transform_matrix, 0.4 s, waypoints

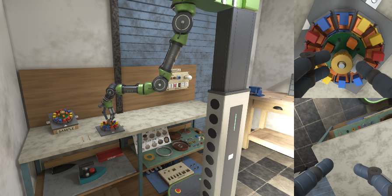R 268 -477 319, 0 0 -100, 24 97 0, 66, tips 0 -21 146, 12 104 128, -12 21 147. L 431 605 92, -5 -3 -100, 90 44 -6, 33, tips 0 26 145, 12 -24 146, -12 -24 146. Base. Camera -700 905 519, 85 -48 -23, -49 -87 -1
right matrix: -0.970 0.244 0.003 0.268 0.244 0.970 0.003 -0.477 -0.002 0.004 -1.000 0.319; gripper: 0.066; thumb: 0.000 -0.021 0.146; index: 0.012 0.104 0.128; middle: -0.012 0.021 0.147
left matrix: -0.437 0.898 -0.049 0.431 0.900 0.436 -0.027 0.605 -0.003 -0.056 -0.998 0.092; gripper: 0.033; thumb: 0.000 0.026 0.145; index: 0.012 -0.024 0.146; middle: -0.012 -0.024 0.146
base: 0.000 0.000 0.000

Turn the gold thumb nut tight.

left matrix: -0.593 0.804 -0.033 0.432 0.805 0.593 -0.020 0.606 0.004 -0.039 -0.999 0.086; thumb: 0.000 0.025 0.145
